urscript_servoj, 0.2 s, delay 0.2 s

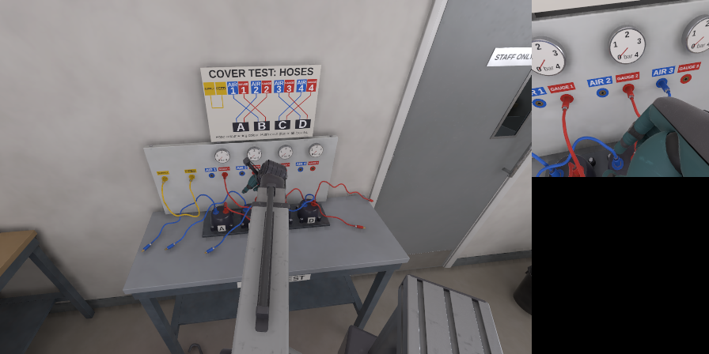R joints 68 98 43 24 -60 28, 386 -552 1110, 61 20 -77, 10 -98 -17, 7, tips 15 29 122, 15 66 123, 6 37 87, -9 31 78, -19 32 70. Torso joints 699. Base. Head -64 35. Camera -9 90 1696, 35 -74 -58, -90 -43 0
servoj([1.1913, 1.7143, 0.043, 0.4143, -1.0517, 0.4813])
rq_move(235)
set_thumb([0.015, 0.029, 0.122])
set_index([0.015, 0.066, 0.123])
set_middle([0.006, 0.037, 0.087])
set_ring([-0.009, 0.031, 0.078])
set_little([-0.019, 0.032, 0.070])
set_torso([0.699])
set_base([0.000, 0.000, 0.0000])
set_head([-1.1230, 0.6149])

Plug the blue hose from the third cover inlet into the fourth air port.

servoj([1.1458, 1.7006, 0.034, 0.6547, -1.1085, -0.0846])
set_ring([-0.008, 0.032, 0.078])
set_little([-0.018, 0.032, 0.071])
